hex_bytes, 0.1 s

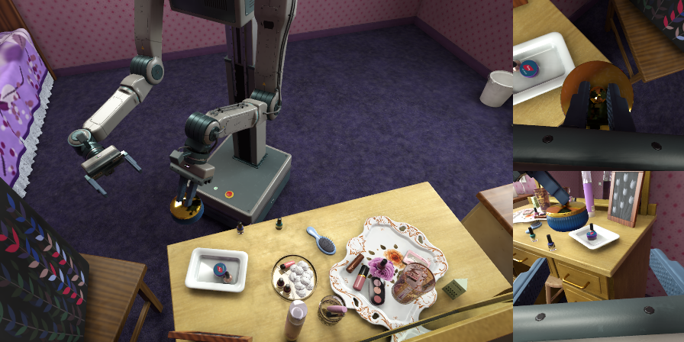R -416 736 579, 74 14 -66, -66 1 -75, 110. L -208 707 489, -31 82 -48, -84 0 54, 18. Camera 1655, -1 77 64, 100 1 0

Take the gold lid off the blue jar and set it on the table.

8018038B58008008000008828F485D7A780386EFFF
